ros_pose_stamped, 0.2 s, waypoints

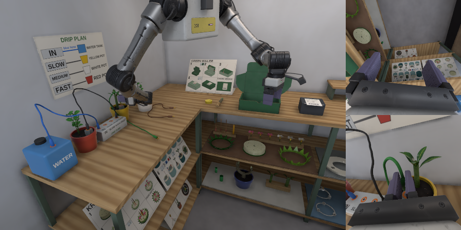R -312 -335 162, -83 -56 0, -56 83 0, 11. L 478 -10 221, 0 0 -100, 0 -100 0, 94. Camera 755 -914 551, -66 63 -41, 71 70 -6
right_pose: {position: {x: -0.3120, y: -0.3346, z: 0.1625}, orientation: {x: 0.205, y: -0.677, z: 0.205, w: 0.677}}
right_gripper: {position: 0.0115}
left_pose: {position: {x: 0.4778, y: -0.0100, z: 0.2213}, orientation: {x: -1.000, y: 0.000, z: 0.000, w: 0.000}}
left_gripper: {position: 0.0940}

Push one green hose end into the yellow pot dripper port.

right_pose: {position: {x: -0.3111, y: -0.3351, z: 0.1575}, orientation: {x: 0.205, y: -0.677, z: 0.205, w: 0.676}}
right_gripper: {position: 0.0000}
left_pose: {position: {x: 0.4776, y: -0.0100, z: 0.2213}, orientation: {x: -1.000, y: -0.001, z: 0.000, w: 0.000}}
